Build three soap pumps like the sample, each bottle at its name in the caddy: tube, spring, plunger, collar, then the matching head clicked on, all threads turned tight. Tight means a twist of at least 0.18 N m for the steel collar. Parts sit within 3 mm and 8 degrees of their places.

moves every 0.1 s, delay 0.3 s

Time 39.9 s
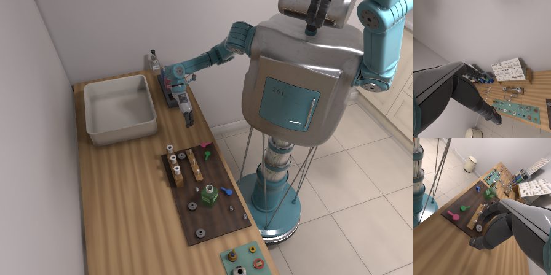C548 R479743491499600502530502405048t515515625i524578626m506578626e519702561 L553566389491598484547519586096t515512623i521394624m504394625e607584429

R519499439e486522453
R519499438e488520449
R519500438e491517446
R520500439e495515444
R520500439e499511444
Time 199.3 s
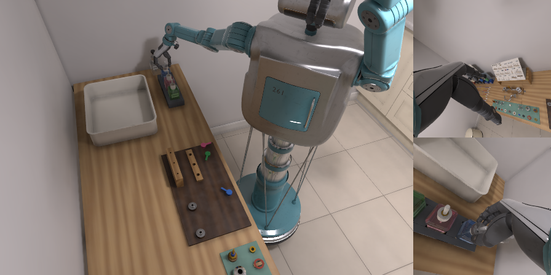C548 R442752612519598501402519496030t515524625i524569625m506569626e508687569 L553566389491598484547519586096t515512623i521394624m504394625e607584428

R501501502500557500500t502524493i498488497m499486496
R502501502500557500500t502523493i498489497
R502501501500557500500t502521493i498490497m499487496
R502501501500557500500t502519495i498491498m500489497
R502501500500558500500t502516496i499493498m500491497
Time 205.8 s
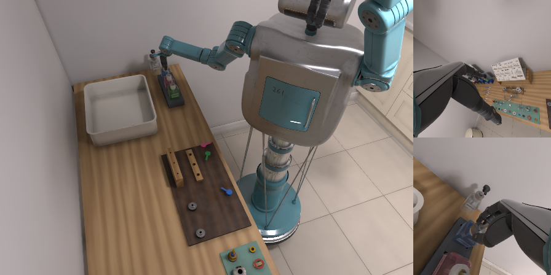C548 R442752611500600500477500597025t514527624i524567625m505567625e515704557 L553566389491598484547519586096t515512623i521394624m504394625e607584428

R500500499500505500500
R500500500500506500500
R501500500500506499500
R501499500500506500500
R500500500500505500500
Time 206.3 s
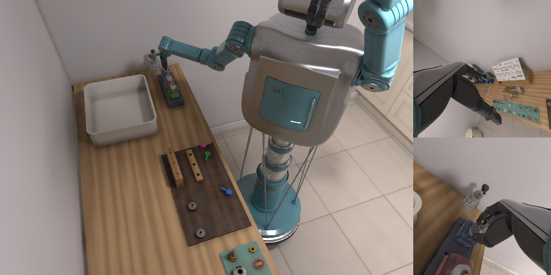C548 R442752611500600500481500598025t514527624i524567625m505567625e514705557 L553566389491598484547519586096t515512623i521394624m504394625e607584428

R500500500
hold
hold
R500500500499503500500
R500500500499506500500
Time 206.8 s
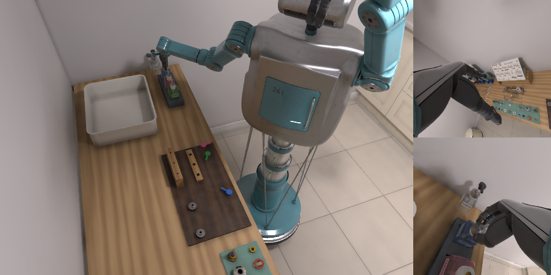C548 R443752611501600501490499599025t513527624i524567625m505568625e512704556 L553566389491598484547519586096t515512623i521394624m504394625e607584428

R500500499500507500500
R500500499500506500500
hold
R501500500t509537483i496480493
hold
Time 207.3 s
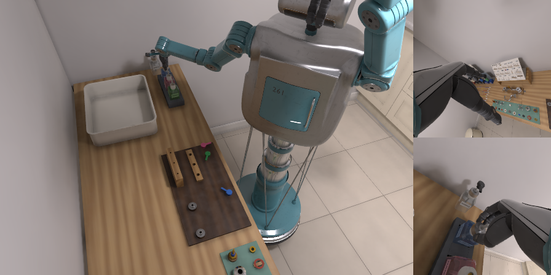C548 R442752611500600500496500600025t512527624i525566625m505568625e510704555 L553566389491598484547519586096t515512623i521394624m504394625e607584428

hold
hold
R500500499500503500500
R500500499500505500500
R500500500500506500500
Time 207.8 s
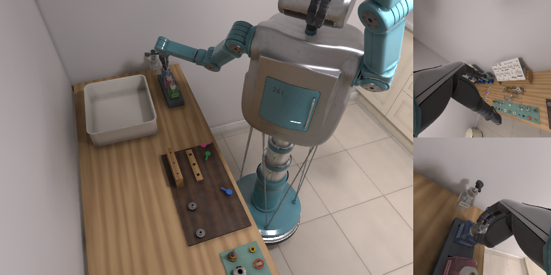C548 R442752611500600500498500600025t512527624i523567625m505568625e510704555 L553566389491598484547519586096t515512623i521394624m504394625e607584428

R501500500500506499500
R501500499500507499500t510537484m501480491
R500500499500506500500
R500500500500504500500
hold
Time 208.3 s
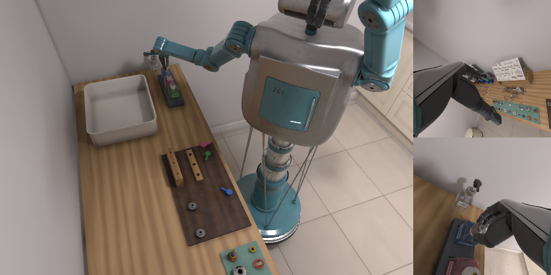C548 R442752611501600500505500600025t512527624i523567625m505568625e508704554 L553566389491598484547519586096t515512623i521394624m504394625e607584428

hold
R500500499500504500500t512537483
R500500499500507500500
hold
hold
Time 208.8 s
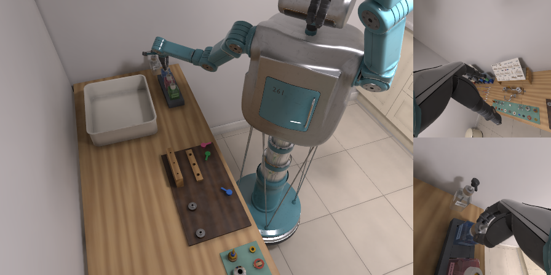C548 R443752611501600500510500599025t512527624i524567625m508568625e506703554 L553566389491598484547519586096t515512623i521394624m504394625e607584428

R501500500
hold
R500500500499502500500t513538483
hold
hold
R500500499500504500500
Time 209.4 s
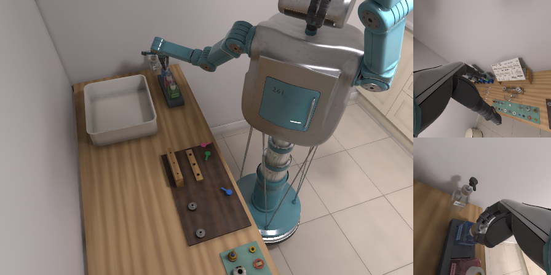C548 R443752611501600500515499599025t512527624i524567625m508568625e505703554 L553566390491598484547519586096t515512623i521394624m504394625e607584428

R500500499500507500500
Rt514538483m497479491
R500500499500503500500
hold
hold
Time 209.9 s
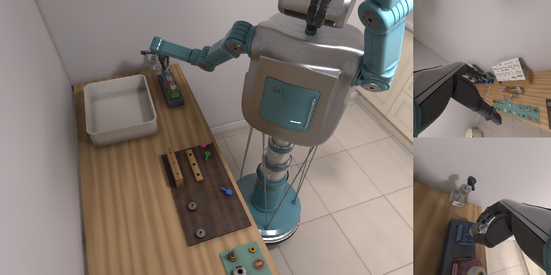C548 R442752611501600500521500598025t512527624i524567625m508569625e503702553 L553566390491598484547519586096t515512623i521394624m504394625e607584428

Rt508520494i498489497m501489496
R501500500500500500500t499500500i500499500m501500500
R500500500500501500500t499499500i500501500m501502500
Rt500499500i500502500m500502500
Rt501499500i499502500m500502500
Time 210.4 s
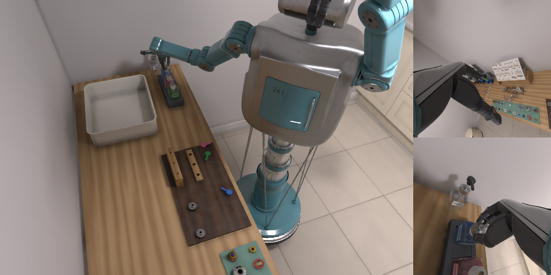C548 R442752611501600500521500598026t513527624i524567625m505568625e503702553 L553566389491598484547519586096t515512623i521394624m504394625e607584428

R500498500t501498500i499502500m500502500
R500485500t502491500i499509500m500508500
R501469499t502487500i500515500m500511500
R502458492500497500500t502490500i500511500m500508500
R504457482500493500500t502495500i500504500
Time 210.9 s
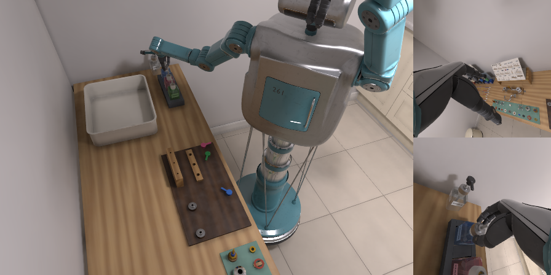C548 R443751611501600500522500598033t512524624i524571625m506572626e502702553 L553566389491598484547519586096t515512623i521394624m504394625e607584428

R508471463500482500500i500499500e528513501
R513488446500471499500i500498500e542521497
R515500438499466499500e547521493 Le499500502
R515503437499465499500
R514504436499465500500
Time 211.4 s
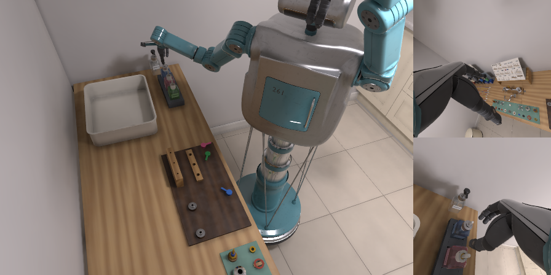C548 R445733600500600501504499600054t515513624i524582626m506581626e509704555 L553566389491598484547519586096t515512623i521394624m504394625e607584429

R514504435499464500500
R514504436499464499500
R514504437499465499500e532499500
R514504436499465500500e528496502
R514504436499465500500
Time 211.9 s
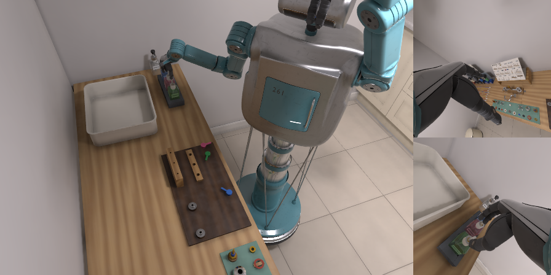C548 R452734566500600501443499582054t515512624i524581626m506581626e533712550 L553566389491598484547519586096t515512623i521394624m504394625e607584429

R514505436499464500500
R513505436499464500500e508484519
R513507436499465499500e493476532
R514509437499465499500e482475533
R515510437498464499500e475482523
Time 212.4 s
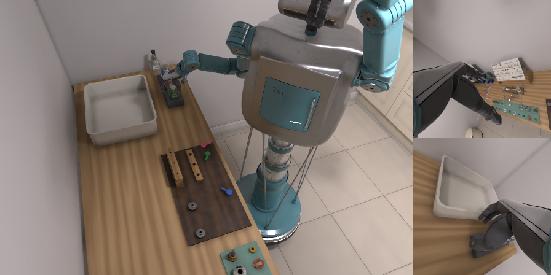C548 R459736532500600502405499531054t515512624i524581626m506581626e546711550 L553566389491598484547519586096t515512623i521394624m504394625e607584430

R515511436498464499500e473496507
R514512436499465499500
R513513437499465500500
R514514437499464500500
R514515437499464499500
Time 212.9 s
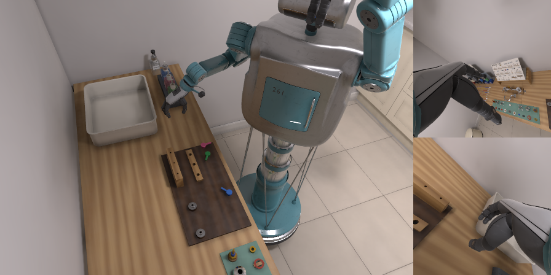C548 R466741499500600501405500468054t515512624i524581626m506581626e538703562 L553566389491598484547519586096t515512623i521394624m504394625e607584429

R514516438499465499500
R513516438499465499500
R513516438499465499500
R513517438499465500500
R513517438499464500500e459503449
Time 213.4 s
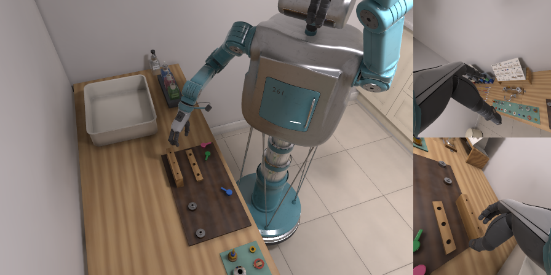C548 R474749463500600501449501414054t515512624i524581626m506581626e508706552 L553566389491598484547519586096t515512623i521394624m504394625e607584430

R513516439499464500500e466504442
R512516438499465499500e475504436 Le500500499
R512517439500466499500e484503429
R512517440500466500500e493501425
R512517443499468500500
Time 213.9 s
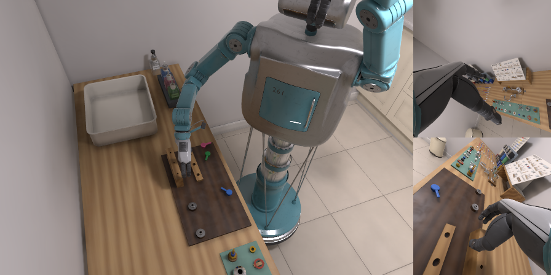C548 R480757434500600501505501400054t515512624i524581626m506581626e490708531 L553566389491598484547519586096t515512623i521394624m504394625e606584430

R509517455499473500500
R506515470499480500500
R503510485499489500500
hold
hold
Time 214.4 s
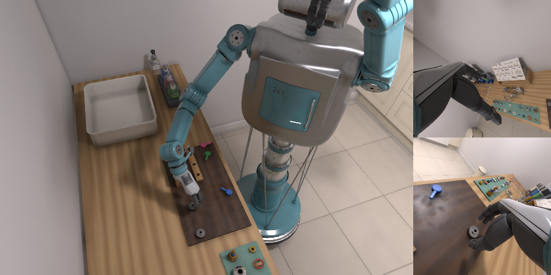C548 R485766406500600501558501418054t515512624i524581626m506581626e487707493 L553566389491598484547519586096t515512623i521394624m504394625e607584429

hold
R500500500
hold
hold
hold
R500509501t500505501i500495500m501494500
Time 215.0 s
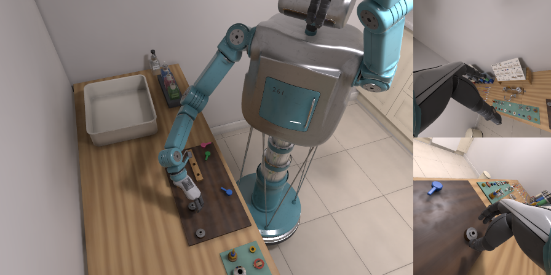C548 R486768403500600500562500422054t515512624i524581626m506581626e488706487 L553566389491598484547519586096t515512623i521394624m504394625e607584429

R499517501t500505501
R500519500500499500500t500505500i500495500m500494500
R499516500t500504500i500495500m500494500
R500511500t500505500i500494500m500494500
R500507500t500505500i500494500m500494500
Rt500505500i500494500m500494500
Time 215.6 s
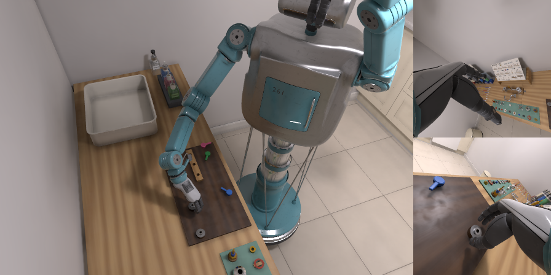C548 R486773403500600500563500422044t515517625i524576626m507576626e490707485 L553566389491598484547519586096t515512623i521394624m504394625e607584429

Rt500506500i500494500m500494500
Rt500501500i500494500m500499500
Ri500494500
Rt500506498i500498499m500496498
Rt501513498i499497499m500493498
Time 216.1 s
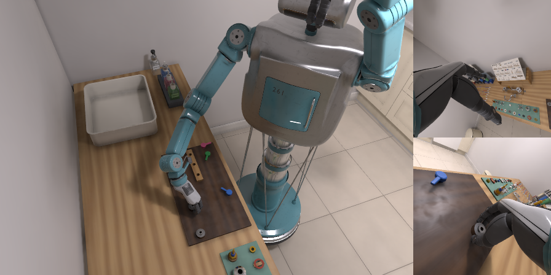C548 R486777403500600500563500422030t515522625i524567626m507568626e491707484 L553566389491598484547519586096t515512623i521394624m504394625e607584429

hold
R499498501t501513497i499496498
R499490506500501500500i499495498
R499481513500502500500m499493497
R499476529500505500500i499494499m499492497
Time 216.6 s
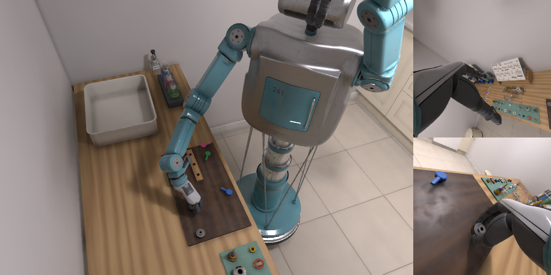C548 R486777403500600500563500422028t515524625i524566626m507567626e491707484 L553566389491598484547519586096t515512623i521394624m504394625e607584429

R498473545500509500500t500513497
R497474556500511500500t501515497i499493499
R497475559500511499500t501516496i499492498m500491497
R497476560501511499500
R497476560501512499500
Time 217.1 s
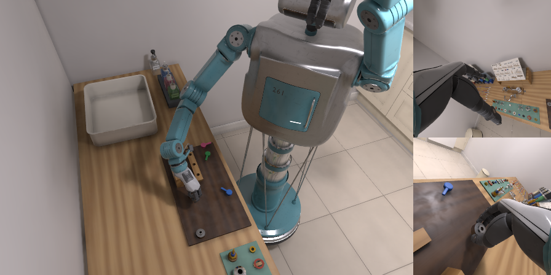C548 R485767415499600500557500418027t516524624i523566625m506567626e486708501 L553566389491598484547519586096t515512623i521394624m504394625e607584429

R497477558500511499500t500516496
R498477555500510500500e499462559
R498477553500510500500e515472555
R498478553500510499500e536488553
R496479557501511500500e547490551
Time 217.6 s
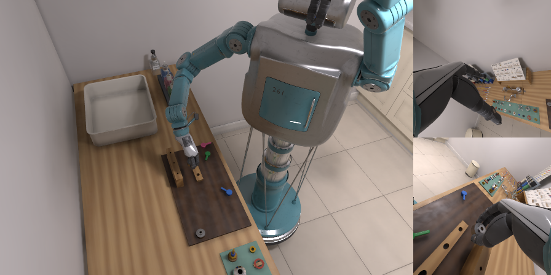C548 R484754447500600500539500408027t516524624i524565626m506566626e481696538 L553566389491598484547519586096t515512623i521394624m504394625e607584429

R493480560501512500500e552486548 Le500500500
R491481562501512500500e564495539
R489483563501512500500e575510525 Le499500502
R488486564501512500500e574518510
R487489564501512500500e565522497
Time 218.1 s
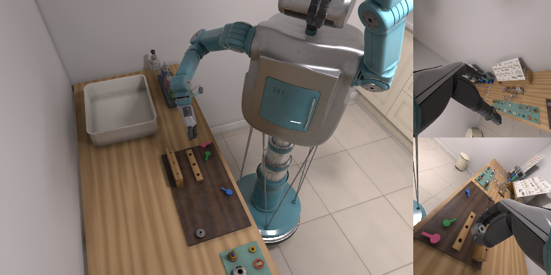C548 R483742476500600499520499402027t515524624i524565625m506567626e499686566 L553566389491598484547519586096t515512623i521394624m504394625e607584429

R486492564501512500500e550520490
R484495564501512500500e535517488
R482498563500512499500e520506494 Le501500498
R481501562500511499500e509496502
R479503562501511500500e502492505
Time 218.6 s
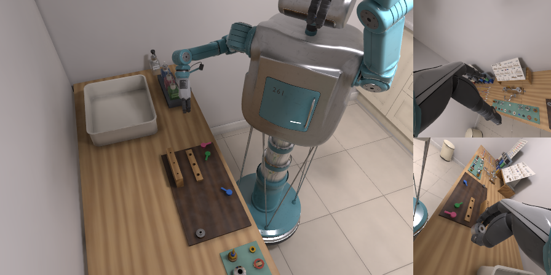C548 R477734509499600500499500400027t515524624i524565625m506567626e534694570 L554566389491598484547519586096t515512623i521394624m504394625e607584430

R478504562501512500500e495501499 Le500500499
R477504562500512500500e489503499
R477505561500512500500
R477505561501512500500
R478504561501512500500
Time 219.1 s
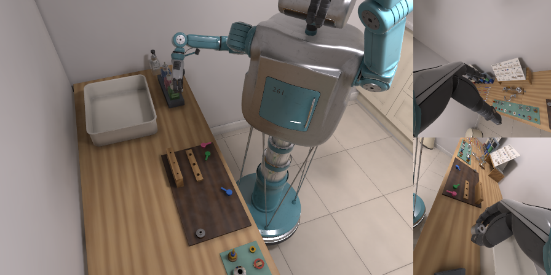C548 R467734542500600500478500402027t515524624i524565625m506567626e538694569 L553566389491598484547519586096t515512623i521394624m504394625e607584429

R478505560500512500500
R478507558500511500500
R482509549501510500500
R487512537501508500500
R493511523501505500500
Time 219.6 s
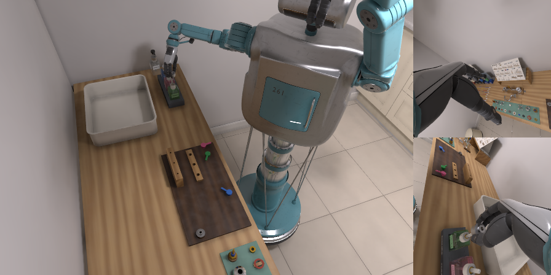C548 R455736574500600499458500409027t515524624i524565625m506567626e527689573 L553566389491598484547519586096t515512623i521394624m504394625e607584429

hold
R500502502
hold
hold
hold
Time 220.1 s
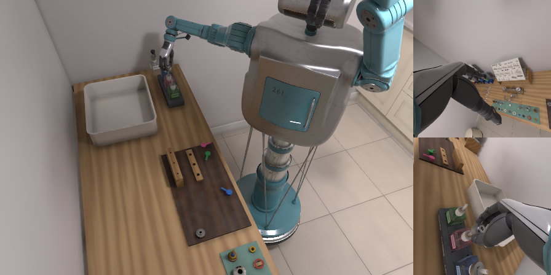C548 R449740591500600500448500415027t515524624i524565625m506567626e515684573 L553566389491598484547519586096t515512623i521394624m504394625e607584429

hold
R500502500499500501500
R499504499
R499506499
R499508500
R500510500
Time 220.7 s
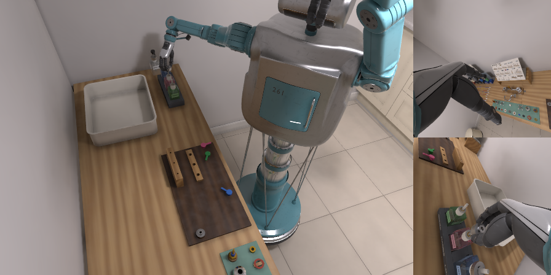C548 R450740591500600499448499415027t515524624i524565625m506567626e515684573 L553566389491598484547519586096t515512623i521394624m504394625e607584429

R500511500
R500511499501500499500
R499511499503500498500
R499510498504500498500
R499508498505500498500
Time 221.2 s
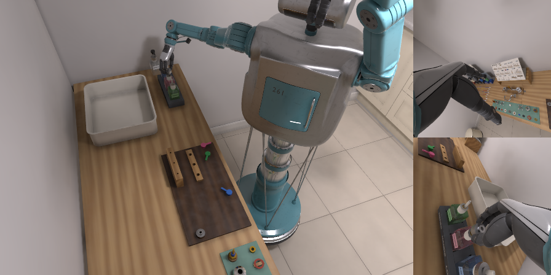C548 R449745591500600499448499415027t515524624i524565625m506567626e514686572 L553566389491598484547519586096t515512623i521394624m504394625e607584429

R499505499
R500503500
R501502501
R502501502
R501501502498500501500
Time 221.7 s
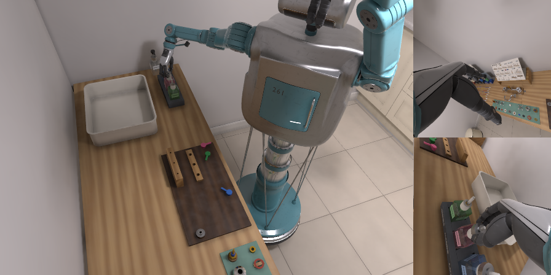C548 R449750590503600505448506415027t515524624i524565625m506567626e513687571 L553566389491598484547519586096t515512623i521394624m504394625e607584429

R501501502496500502500
R500502501495500503500
R500503500496500502500
R500502499498500501500
hold
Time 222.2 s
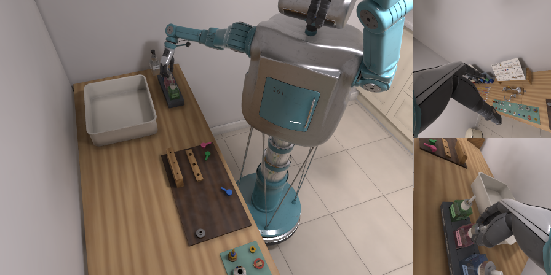C548 R449750591501600502448502415027t515524624i524565625m506567626e512687571 L553566389491598484547519586096t515512623i521394624m504394625e607584429

hold
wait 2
R500501501500511500500
R500501501500524500500
R500501501500538500500
R500502501500548500500
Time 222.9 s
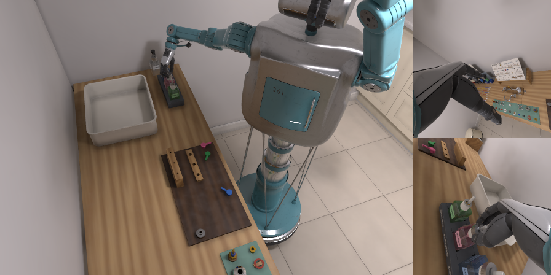C548 R449751591499600499448499415027t515524624i524565625m506566626e511687571 L553566389491598484547519586096t515512623i521394624m504394625e607584429

R500502501500553500500
R501502501500554500500e539522482
R501502501500554501500
R501502501500554501500e514528471
R501502501500554501500
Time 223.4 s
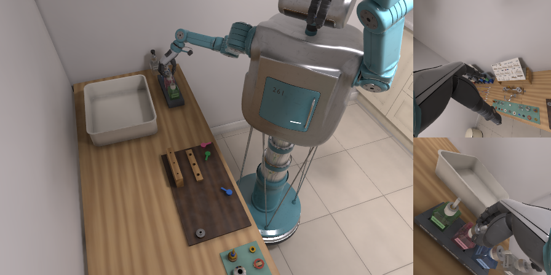C548 R449751591499600500405500468027t515524624i524565625m506567626e533697567 L554566389491598484547519586096t515512623i521394624m504394625e607584429

R501502502500554500500
R501502502500554500500
R501502501501555499500
R502502501501555499500
R502502501500555499500
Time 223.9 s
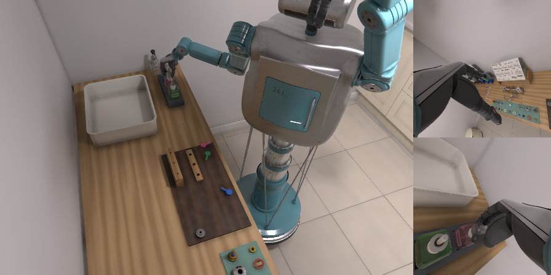C548 R449751591499600500420499560027t515524624i524565625m506567626e537711552 L553566389491598484547519586096t515512623i521394624m504394625e607584429

R502502500500555499500
R502502499500553499500
R502502499501543499500
R501502499501531499500
R501502499500517499500
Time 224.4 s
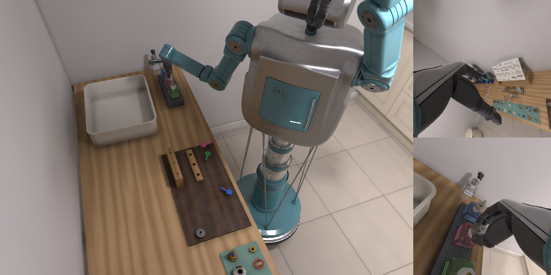C548 R450751592500600501507499600027t515524624i524565625m506567626e513717536 L553566389491598484547519586096t515512623i521394624m504394625e607584429

hold
R502502499500502499500
hold
hold
R501502500500499500500t501512498i499494499m500493498
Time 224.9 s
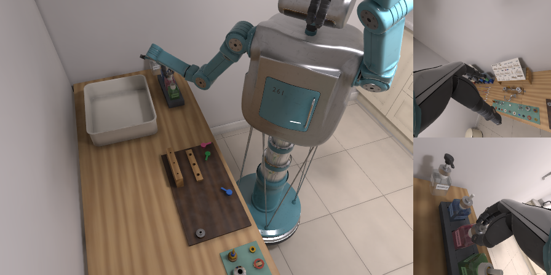C548 R450751592501600501552499586027t515524624i524565625m506566626e499713533 L553566389491598484547519586096t515512623i521394624m504394625e607584429

R501502500500497500500t500504499i500498499m500498499
R501502500499487500500t500499500i500501500m500501500
R501502500498475500500t500499500
R501502500498459500500t500499500i500502500m500502500e541513510
R500501500498447500500t499498500i500502500m500503500
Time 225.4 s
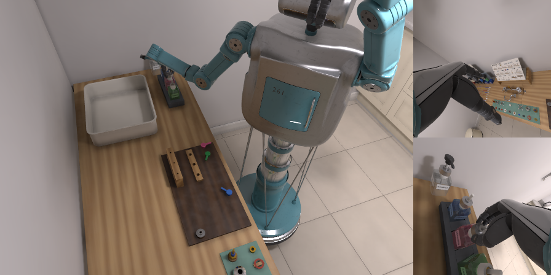C548 R450751592500600502549498587028t515523625i524566625m506567626e500713533 L553566389491598484547519586096t515512623i521394624m504394625e607584429

R500500500497442500500t499495500i500507500m500507500
R500499500497440500500t500495500i500508500e549494531
R500499500497440499500t500498500
R500499500497440499500i500502500
R499499500498441499500t500501500
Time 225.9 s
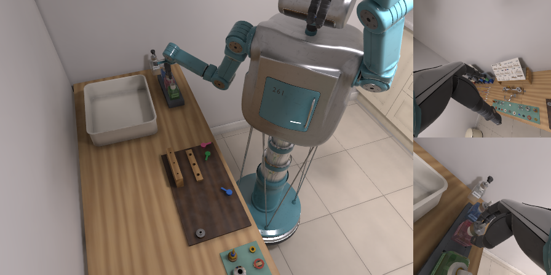C548 R450752591502600497467503594038t515519625i524572626m506572626e520718539 L553566389491598484547519586096t515512623i521394624m504394625e607584429

R499499500498441498500i500499500
R499499500499441498500e492468535
R499499500499440498500 Le500500500
R499499499500440498500
R499500499501441498500
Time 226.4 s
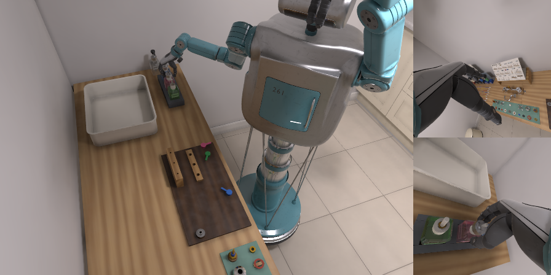C548 R450752591509600500401509514042t515518625i524575626m506575626e535705559 L553566389491598484547519586096t515512623i521394624m504394625e607584429

R499500498501441498500
R500499498502440498500
R501499499503440499500
R501500499503441500500
R502500500503441500500
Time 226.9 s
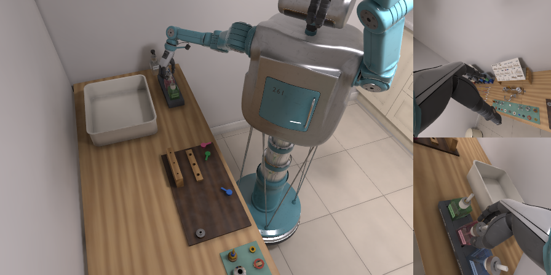C548 R450752591508599511443513419042t515518625i524575626m506575626e518690570 L553566389491598484547519586096t515512623i521394624m504394625e607584429

R502500500503443500500
R501500500502453500500
R501500500502466501500
R500500500501482501500
R500500500500494500500
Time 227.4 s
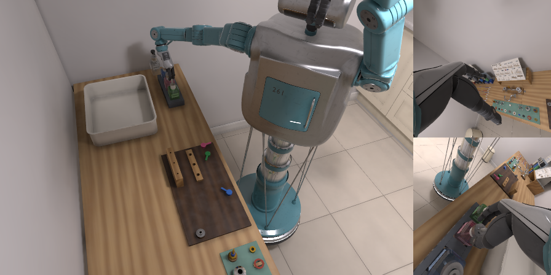C548 R450751591492598516543518411042t515518625i524575626m506575626e496680567 L553566389491598484547519586096t515512623i521394624m504394625e607584429

hold
hold
hold
hold
hold
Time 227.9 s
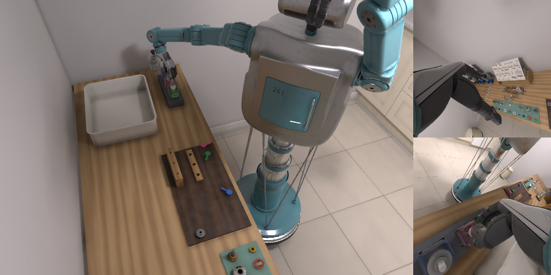C548 R450751591488598515562519424042t515518625i524575626m506575626e494679566 L553566389491598484547519586096t515512623i521394624m504394625e607584429

hold
R500500501t500506500i500494500m500494500
R499499502500499500500
Ri500494500m500494500
R500500500500502500500i500498500m500499500
R500500500500513500500t501510498i499495499m500495498
R499500500500525500500t502518496i499492498m500491497
R498501500500539500500t501514496i499494498m500493497
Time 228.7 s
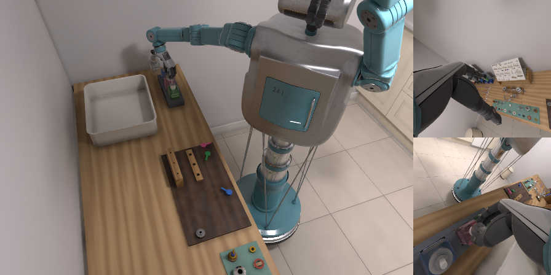C548 R450751591488598515562519424031t515523625i524569626m506569626e493679566 L553566389491598484547519586096t515512623i521394624m504394625e607584429

R498501499500550500500t501514496i499493498m500492497
R499501500500555500500t501515496
R499500501500557500500t502518495i499493498m499492497
R498500501500557500500t503522494i499491498m499490497
R498500501500557500500t503522493i499490497m499489496
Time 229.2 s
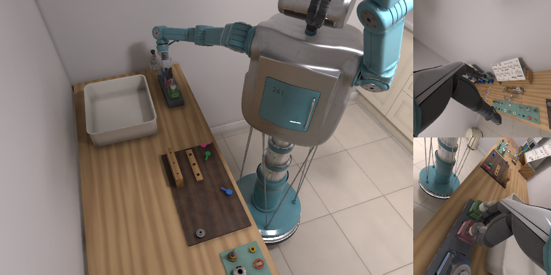C548 R449751591499598519504519402028t515525624i524567625m507568625e499681568 L553566389491598484547519586096t515512623i521394624m504394625e607584429

R499500501500557500500t503523493i498489497m500488496
R500501501500557500500t502521494i498489497e535521493
R500501502500557500500
R500501502500557500500t502519495i499490498m500489497
R500501502500557500500t502518495i499491498m500490497e516521484
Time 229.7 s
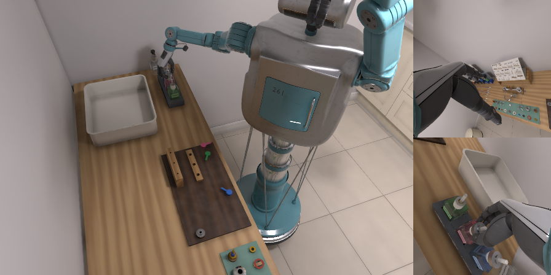C548 R449751592517598511417520448027t515526624i524567625m506568625e520691570 L553566389491598484547519586096t515512623i521394624m504394625e607584429

R501501502500557501500t502517496i499492498m500491497
R501501502500557500500t502515496i499493498m500492497
R502501502500557500500t501513497i499494499m499493498
R502501501500558500500t501512497i499495499
R502501501500558500500
